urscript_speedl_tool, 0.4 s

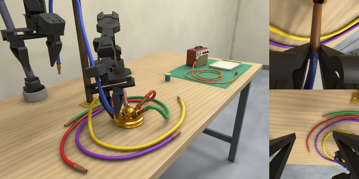R -270 143 539, -5 100 1, 61 2 80, 66. L -73 298 514, 11 84 -53, 95 -23 -18, 10. Camera 378, -1 39 92, 100 4 0

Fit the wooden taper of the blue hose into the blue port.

speedl(in_tool([0.000, 0.000, 0.000, 0.00, 0.00, 0.00]), a=5) # right
rq_move(0) # right
speedl(in_tool([0.006, -0.002, 0.005, 0.00, 0.00, 0.01]), a=5) # left
rq_move(232) # left
